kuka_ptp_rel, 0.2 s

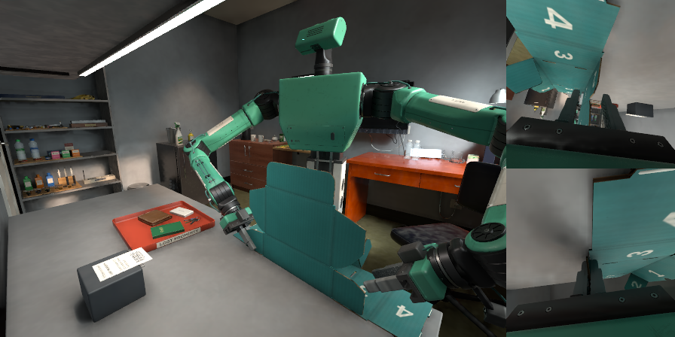R joints 44 45 -78 102 79 -30 -34, 527 -75 18, 20 72 -66, -97 25 -2, 2. L joints 71 47 -94 66 138 -72 -104, 629 268 97, -21 -74 -64, 96 -27 0, 36. Torso joints 688. Base. Camera 1099 256 429, -84 -48 -23, -49 87 -2

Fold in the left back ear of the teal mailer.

R: PTP_REL {A1 0.00, A2 -0.01, A3 0.00, A4 -0.08, A5 0.13, A6 0.00, A7 -0.13}
R: GRIP(0.0)
L: PTP_REL {A1 0.14, A2 -2.55, A3 0.23, A4 -3.65, A5 -0.19, A6 -2.82, A7 -1.73}
